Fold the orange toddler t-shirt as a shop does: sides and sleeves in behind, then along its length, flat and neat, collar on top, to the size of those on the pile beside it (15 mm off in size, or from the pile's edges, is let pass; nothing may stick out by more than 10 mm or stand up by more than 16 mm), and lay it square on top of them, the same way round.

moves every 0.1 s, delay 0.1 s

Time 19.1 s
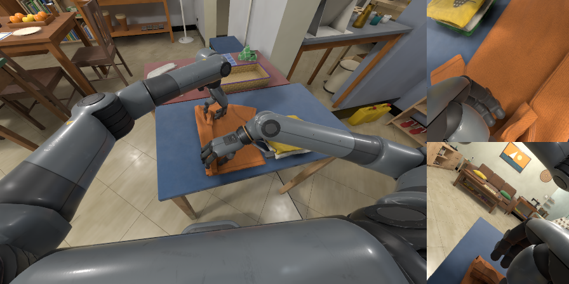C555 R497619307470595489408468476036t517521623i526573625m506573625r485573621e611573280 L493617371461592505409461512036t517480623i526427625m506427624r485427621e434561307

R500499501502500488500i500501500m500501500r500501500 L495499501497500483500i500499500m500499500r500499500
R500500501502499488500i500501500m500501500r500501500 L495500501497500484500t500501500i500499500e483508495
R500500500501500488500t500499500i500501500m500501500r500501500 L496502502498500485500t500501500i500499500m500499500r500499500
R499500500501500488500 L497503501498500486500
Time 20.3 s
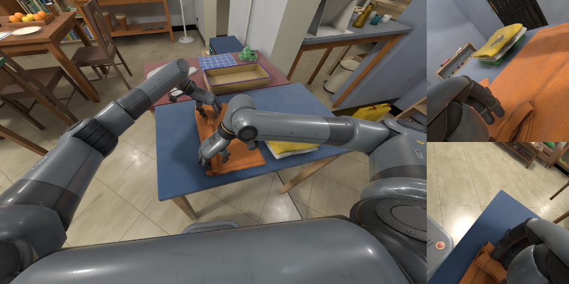C555 R499620307516599495404514475041t516518623i526576625m506575625r485576621e600570297 L491620372519598498403520513041t516482623i526424625m506424624r485424621e420575300

R501500500 L503501500
R503500500 L505500500
R505500501 L507500499
R505500501 L508500499t501500501
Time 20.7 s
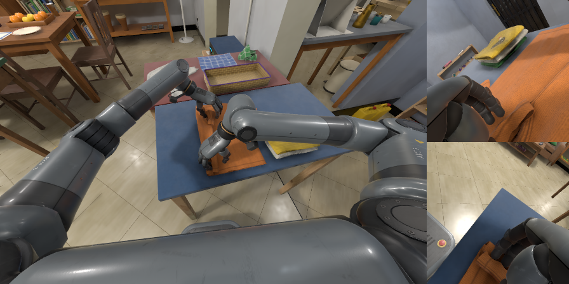C555 R500620308517598495404515475041t516518623i526576625m506575625r485576621e600569297 L492620372521598497403521513041t516482623i526424625m506424624r485424621e421575300

R505500501 L509500499
R505500501 L508500500
R505500501 L508500500
R505500501 L508500500
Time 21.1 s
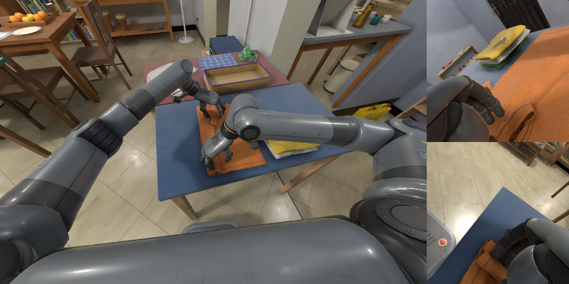C555 R502620308517598495404515475041t516518623i526576625m506575625r485576621e601568295 L496620372521598497403521513042t517483624i526424625m506424624r485424621e423575301

R504500501 L508500499
R503500501 L506500499t500500499
R502500501 L503500500
L501501500
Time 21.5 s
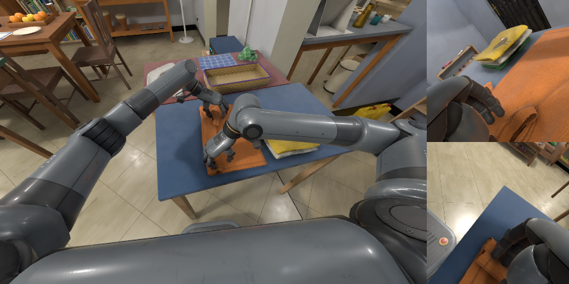C555 R504620309517598495404515475041t516518623i526576625m506575625r485576621e603568294 L499620371521598497403521513042t517483624i526424625m506424624r485424621e425575302

Lt500499500
L500500500
hold
Lt499499500
R500499500 L499500500
R500498500 L498500500
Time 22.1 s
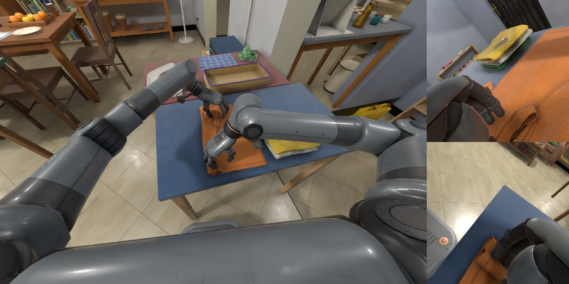C555 R504620309517598495404515475041t516518623i526576625m506575625r485576621e603568294 L499620371521598497403521513041t517482623i526424625m506424624r485424621e425575302

R500496500 L496500500
R500495500 L494500500
R500494500 L493500500
R500493500 L493501501t500501500
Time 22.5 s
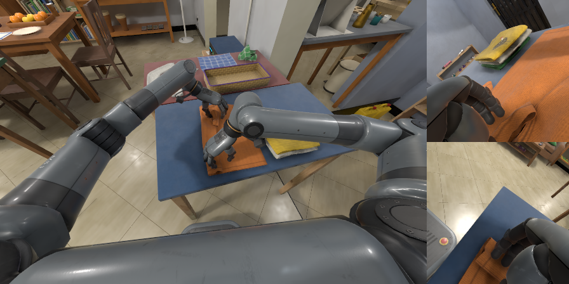C555 R504619309517598495404515475041t516518623i526576625m506575625r485576621e603567294 L498620371521598497403521513041t516481623i526424625m506424624r485424621e424575301

R500493500 L493501501
R500494500 L492500500t501501500
R500494500e501494501 L492500500
R500493500 L493500500t501502500
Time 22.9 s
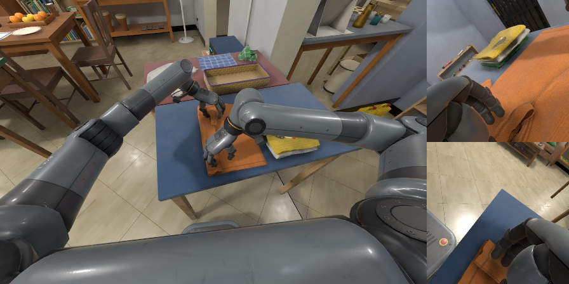C555 R504616309517598495404515475041t516518623i526576625m506575625r485576621e603566294 L495620372521598497403521513041t516481623i526424625m506424624r485424621e422576301

R500494500 L493500501
R500495500 L494501501
R500496500 L495501500
R500497500
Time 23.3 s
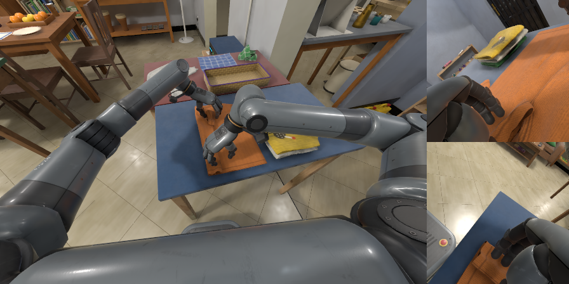C555 R504613309517598495404515475041t516518623i526576625m506575625r485576621e603564295 L492620372521598497403521513041t517482623i526424625m506424624r485424621e421576300

L499500500t499502501
hold
hold
hold
hold
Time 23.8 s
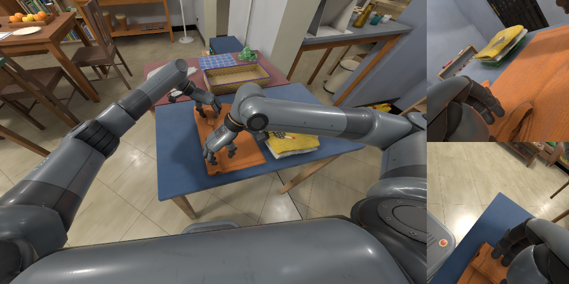C555 R504613309517598495404515475041t516518623i526576625m506575625r485576621e603564295 L491620372521598497403521513042t517482624i526424625m506424624r485424621e421576300

L499500500
L499500500500499499500t499502500
L499498500500497497500
L499497499500495496500t500502499e489501497
L499497499500494496500t500501499
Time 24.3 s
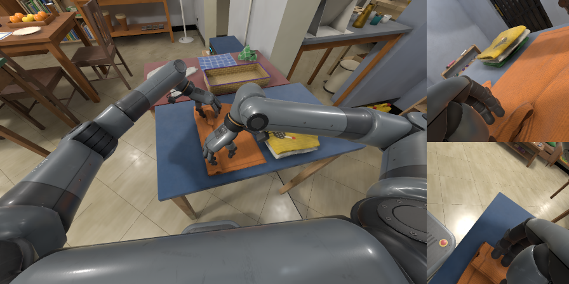C555 R504613309517598495404515475041t516518623i526576625m506575625r485576621e603564295 L491620372523597498403523510042t516483624i526424625m506424624r485424621e419576299

L500497499500494495500t500499500
L501498499500494494500
L503499499500494494500
L503500499500494495500
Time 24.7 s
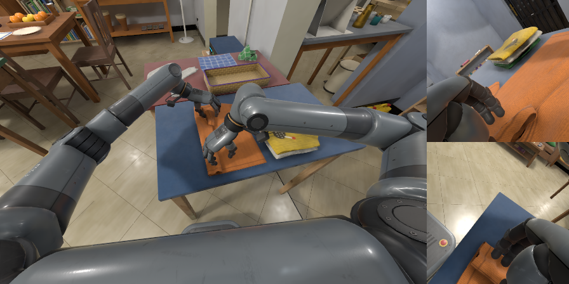C555 R504613309517598495404515475041t516518623i526576625m506575625r485576621e603564295 L491619372530595500405530501042t516483624i526424625m506424624r485424621e414578297

L503499499500494495500
L503500499500495496500
L502500499500497497500t501498500i500502500m500502500r500502500
L500500500t501494499i500503500m500501500r501506500
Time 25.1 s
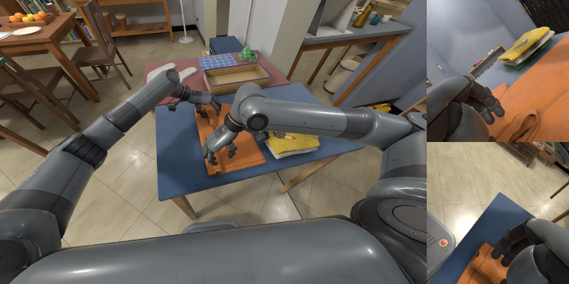C555 R504613309517598495404515475041t516518623i526576625m506575625r485576621e603564295 L493619371536593503407536494042t516482624i526424625m506424624r485424621e411582294

L499500500t500497500m500502500r500502500
L498501499t500497500i500502500r500505500
L498501499t500492499i500505499m500503500r500504500
L498501500t500498500i500503500m500504500r500502500
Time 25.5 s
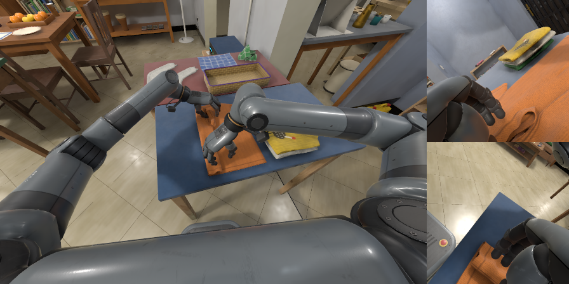C555 R504613309517598495404515475041t516518623i526576625m506575625r485576621e603564295 L492619371537593503407537493035t517478624i526428625m506426624r485429621e411582293

L498501500t500496500i500503500m500502500r500503500
L498501500t500501500i500501500m500502500r500501500
L498500500t500499500r500503500
L498501500t501493498i500504499m500503499r500503500
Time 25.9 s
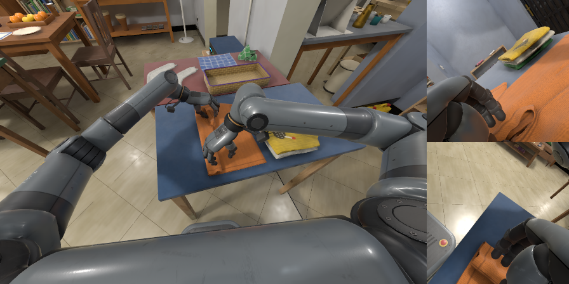C555 R504613309517598495404515475041t516518623i526576625m506575625r485576621e603564295 L491619371537593503407537493028t517474623i526431624m506430624r486432621e410582293

L498501499t500496500i500504500m500504500
L498501499m500504500
L498500500i500502501m500504501r500503500
L498500500t500499500i500503500m500504500
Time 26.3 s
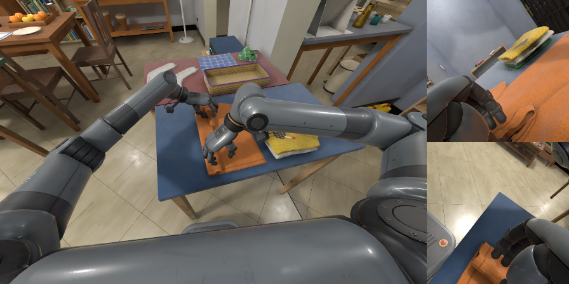C555 R504613309517598495404515475041t516518623i526576625m506575625r485576621e603564295 L490620371537593503407537493020t517470623i525435624m506434624r486435621e410583292

L498501500t500494499i500503499m500502499r500504500
L497501500t501486497i499507498m500503499r500504500
L497501500t502482494i499509497m500504498
L497501499i499508498m500504499r500502500
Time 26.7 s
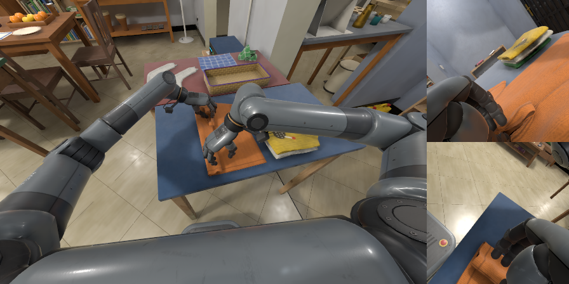C555 R504613309517598495404515475041t516518623i526576625m506575625r485576621e603564295 L489620371537593503407537493006t517462621i525441623m506438624r486440621e410583292

L497501499t501492497i500506499m500504499r500502500
hold
Lt501494498i500506498m500503500r500502500
Lt501493498i499507498m500503500r500502500
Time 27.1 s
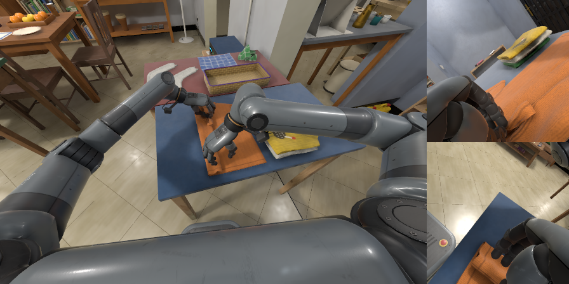C555 R504613309517598495404515475041t516518623i526576625m506575625r485576621e603564295 L488620371537593503407537493000t518456620i524443624m506443623r487443621e409583292

Lt501492498r500502500
Lt501492497i499508497m500503499r500502500
Lt501491497i499509497r500503500
Lm500503499
hold
Lt501490496m500504499r500501500
Li499509497r500501500
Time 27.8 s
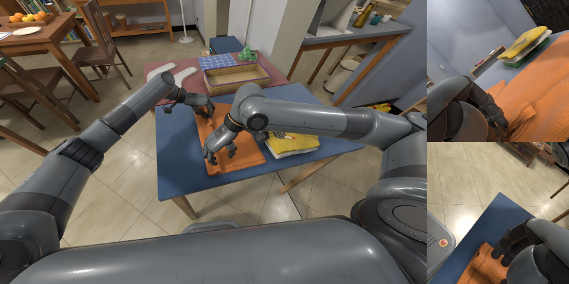C555 R504613309517598495404515475041t516518623i526576625m506575625r485576621e603564295 L488620371537593503407537493000t517455621i524444624m506443624r487447621e409583292

hold
Lt502490496i499510497
Lr500501500
Lm500504498
L500499500t502489496r500501500
L501497500499500502500m500505498
L501495500499501504500
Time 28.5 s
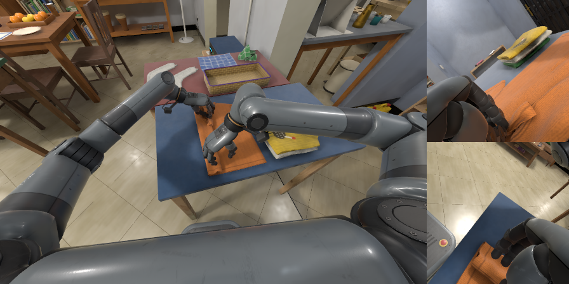C555 R504613309517598495404515475041t516518623i526576625m506575625r485576621e603564295 L488620371537593503407537493000t517455621i524446624m506443624r487448621e409583292

L502494500500502505500i499509496r500501500
L503493500500502507500
L504491500500502508500
L505491499499502508500
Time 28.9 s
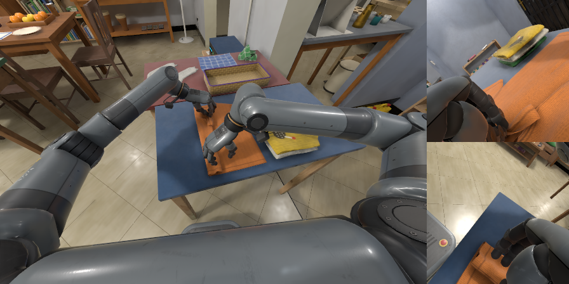C555 R504613309517598495404515475041t516518623i526576625m506575625r485576621e603564295 L489617371528596502404528495000t517454621i524446624m506443624r487449621e410579294

L506492499499503509500
L507493500500503510500
L508495500501504511500
L508496499501504512500
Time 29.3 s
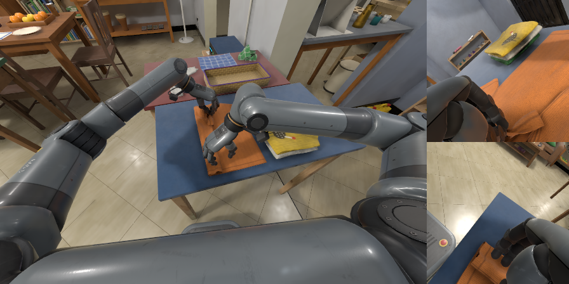C555 R504613309517598495404515475041t516518623i526576625m506575625r485576621e603564295 L491614371515599500401515499000t517454621i524447624m506443624r487449621e414574298

L510497499501504512500
L511497499500504512500
L510498499500504511500
L509498500501503509500
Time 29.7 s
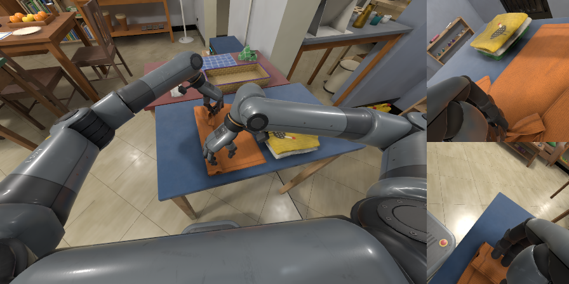C555 R504613309517598495404515475041t516518623i526576625m506575625r485576621e603564295 L495613370497600500400497506000t517454621i524446624m506443624r487449621e421568303

L508499500501503507500
L505499499500502505500
L503500500500501503500
hold
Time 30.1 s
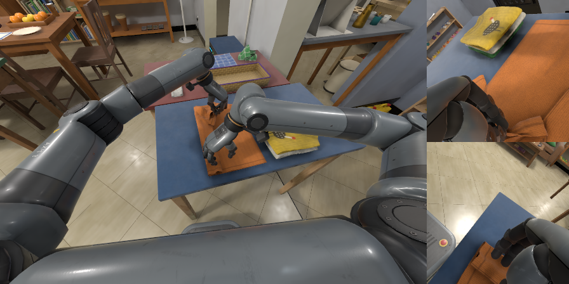C555 R504613309517598495404515475041t516518623i526576625m506575625r485576621e603564295 L498613370487599501401487509000t517454621i524446624m506443624r487449621e427565305

hold
hold
hold
L501500499500500502500
L502500499501501503500
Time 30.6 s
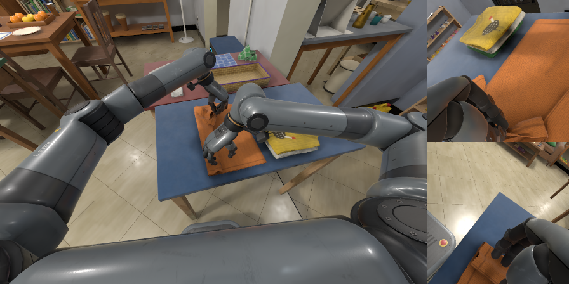C555 R504613309517598495404515475041t516518623i526576625m506575625r485576621e603564295 L498613370486599501401486509000t517454621i524446624m506443624r487449621e428565305

L505500499501502505500
L507501499501503507500
L509502500502504509500
L510503499502505511500
